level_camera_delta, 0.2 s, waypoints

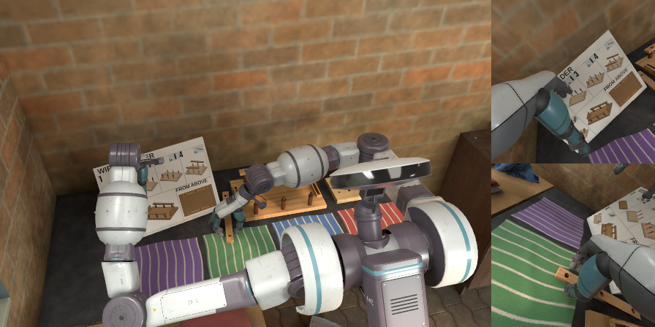R -74 1235 1111, 0 100 -5, -100 -1 -10, 40, tips 21 28 153, 29 88 155, 6 88 154. L -363 1015 1123, 0 100 0, 22 0 -97, 119, tips 21 14 152, 30 -130 154, 6 -130 154. Base. Camera 1261, -1 63 77, 100 1 0

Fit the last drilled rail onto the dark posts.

R499493529500500500499t500500500i500500500m500500500 B500500500
